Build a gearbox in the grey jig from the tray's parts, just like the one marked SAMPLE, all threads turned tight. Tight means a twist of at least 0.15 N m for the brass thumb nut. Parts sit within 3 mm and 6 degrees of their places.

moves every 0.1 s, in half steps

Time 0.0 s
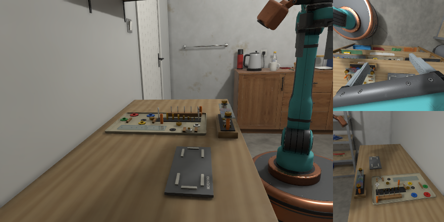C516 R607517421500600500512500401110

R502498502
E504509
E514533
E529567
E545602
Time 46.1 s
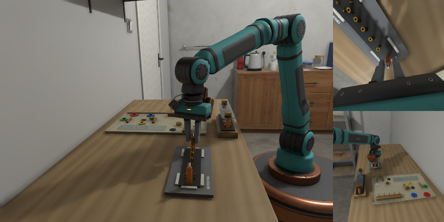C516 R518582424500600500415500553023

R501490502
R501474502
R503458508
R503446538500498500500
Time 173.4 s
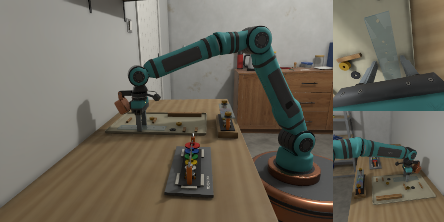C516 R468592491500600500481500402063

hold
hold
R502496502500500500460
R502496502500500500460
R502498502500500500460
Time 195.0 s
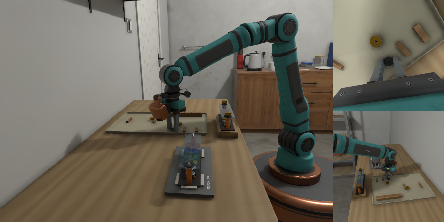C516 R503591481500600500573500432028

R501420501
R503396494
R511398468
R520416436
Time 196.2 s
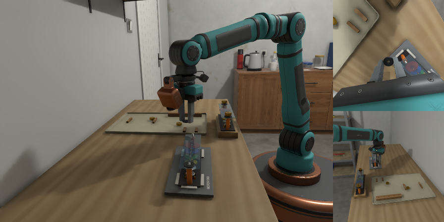C516 R515569437500600501573501432028

R529492405
R520494430
R511496462
hold
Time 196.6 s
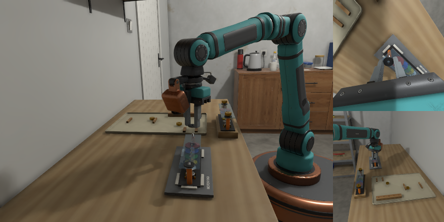C516 R518568425500600501573500432028

hold
R503496500500498500500
hold
hold
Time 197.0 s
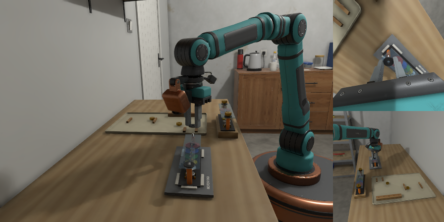C516 R518568424500600500574500433028

hold
R501502504
R501506504
R501510501
R501512501
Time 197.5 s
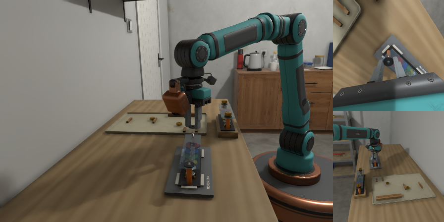C516 R518569425500600500574500433028

R503512500
R501512501
R501510501
R501512501
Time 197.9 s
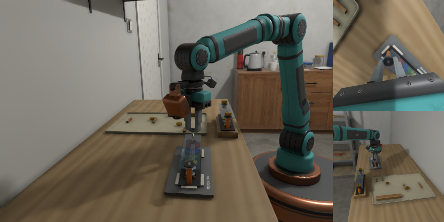C516 R518572424500600500574500433028

R501512501
R501512501
R501512501
R501512501
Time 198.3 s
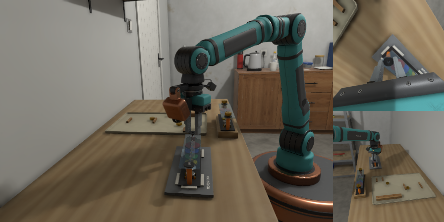C516 R518574424500600501574500433028

R501510501
R501510501
R501506501
hold
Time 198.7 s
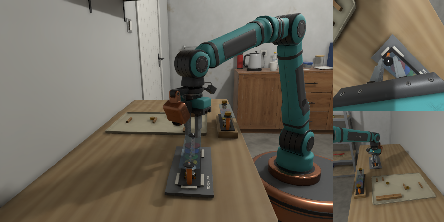C516 R518577424500600500574500433028

hold
R501498501500500500510
R501496501500500500509
hold
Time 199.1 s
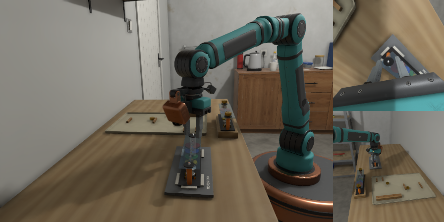C516 R518577424500600500574500433037

R501492504
R499480511499494501500
R493466525499486501500
R478468560500464500500
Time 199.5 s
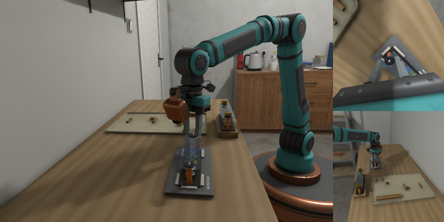C516 R518574426500600500576500435037

R461480593500440500500
R449492620500424500500
R445496631500416500500
R445496632500416500500
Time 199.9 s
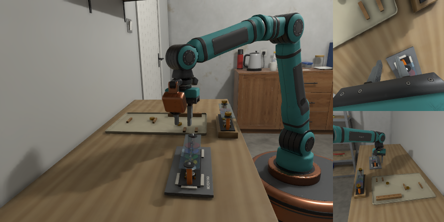C516 R510572443500600500595500469037

R444498632500414500500
R446498632500414500500
R446498634502414500500
R445496633502416500500
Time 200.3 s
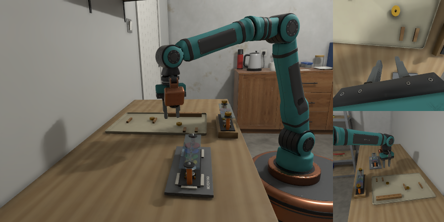C516 R500572465500600499598500519037

R445496632502416500500
R444498631500416500500
R445498633502414501500
R443498632502414501500
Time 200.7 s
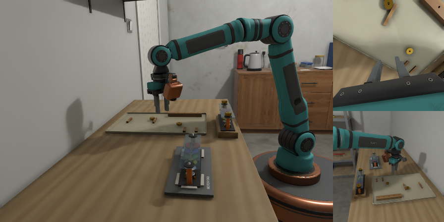C516 R491572488501600499577500564037

R445498631502414501500
R445498629501416501500
R448500625501422502500
R460506599501438502500
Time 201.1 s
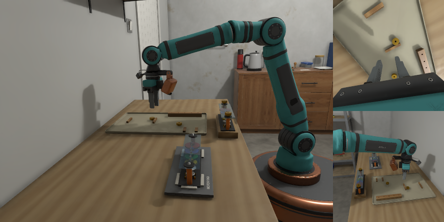C516 R481572510500600500536500593037

R473514568502456499500
R487514535502476499500
hold
hold
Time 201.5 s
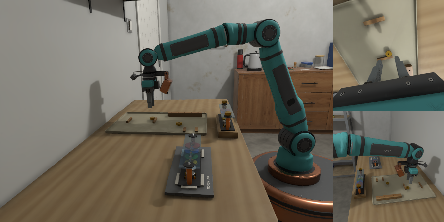C516 R477575519500600500517500599037

hold
R502516500500500500496
R502538500
R502566500
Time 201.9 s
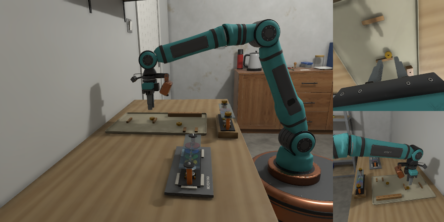C516 R477577519500600500517500599033

R504578499
R504572499
R504552499
R502528500
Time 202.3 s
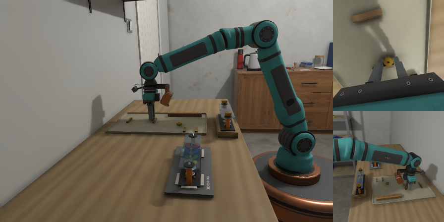C516 R478590519500600500517500599033

hold
hold
hold
R502496500500500500468
R502494500
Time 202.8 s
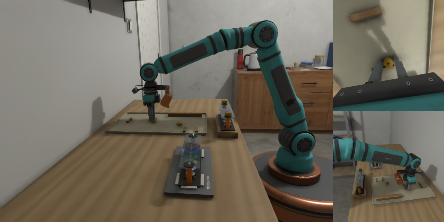C516 R478591519500600500517500599025

hold
R502490500
R502476500
R502454500
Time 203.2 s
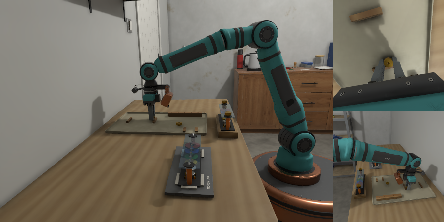C516 R478591519501600500517500599024

R502418500
R505394493
R509396460500496502500
R519422422500490502500
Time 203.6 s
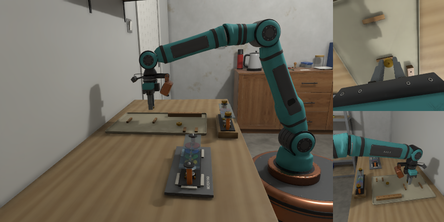C516 R478575517500600500516500599024

R526458388500484500500
R531480372500480500500
R534492365500478500500
R533494362500478500500
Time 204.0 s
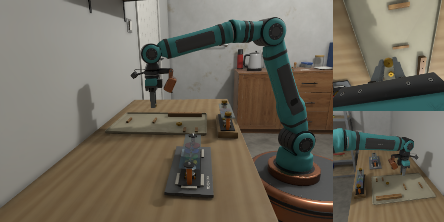C516 R483570497500600501506499600024

R534494364498480500500
R532494365498480500500
R534496366498480500500
R534496365498480500500
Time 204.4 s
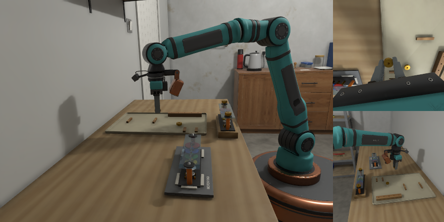C516 R488569474500600501494499600024

R534496364498480500500
R532496364498480500500
R532496365498478500500
R532496365500478500500
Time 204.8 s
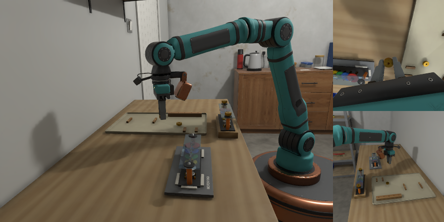C516 R493569450500600500482500598024

R535496366500478500500
R533494366498480500500
R534496366498480500500
R532494366498480499500
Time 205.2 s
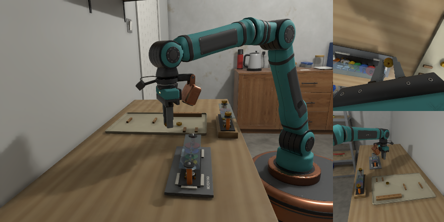C516 R499569427500600501470499595024

R534494366498480499500
R534494366498480499500
R532494367498480499500
R532496366500480500500
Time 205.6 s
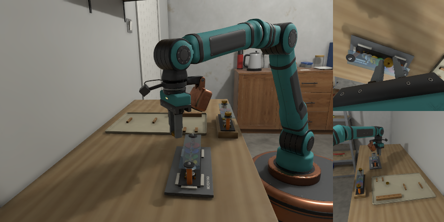C516 R504568403500600500459500591024

R531496367500480500500
R533496374498480499500
R527496397497484501500
R519494426497488501500
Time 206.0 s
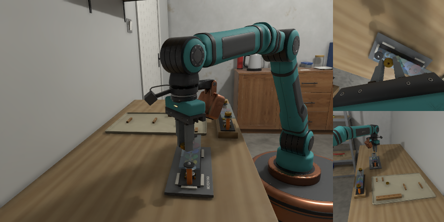C516 R509568381500600501449500586024

R510494460
hold
hold
hold
hold
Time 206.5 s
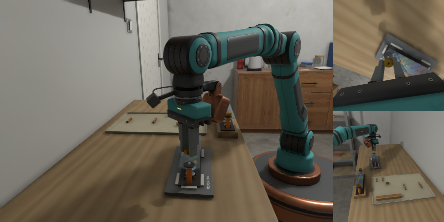C516 R510568376500600500446500584024

hold
R502500501
R502504501
R502508501
R502510501
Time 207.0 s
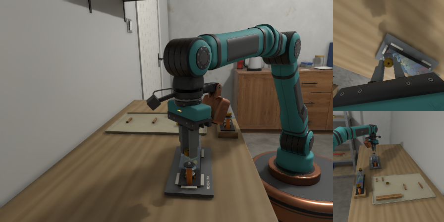C516 R510569376500600500446500584024

R502510501
R502510501
R502510501
R502512501
